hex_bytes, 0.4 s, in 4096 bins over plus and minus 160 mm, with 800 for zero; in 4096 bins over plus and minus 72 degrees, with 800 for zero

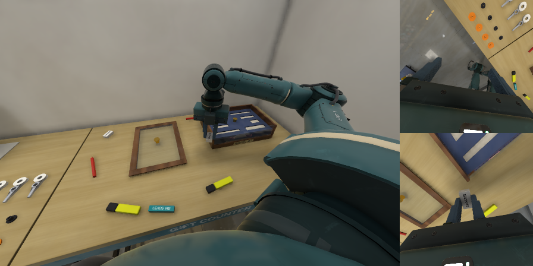R 37 324 383, -1 100 0, 98 1 -20, 23. L -594 149 -51, 0 100 0, 63 0 77, 110. Base. Head -38 39. Camera 436, 0 64 77, 100 0 0

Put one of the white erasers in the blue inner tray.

C70B917A88027F9BC0D60800800800800800800000800800800800800
